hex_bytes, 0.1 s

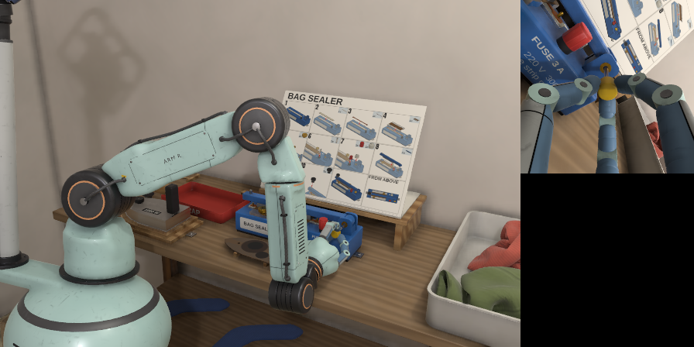R 179 577 1109, 47 -7 88, 75 -49 -44, 13, tips 0 -16 146, 13 8 147, -10 6 145. Base. Camera 665, 0 35 94, 100 1 0

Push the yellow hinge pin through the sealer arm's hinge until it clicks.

8027FA81B800800800FFF800800800800800800800800800800800800
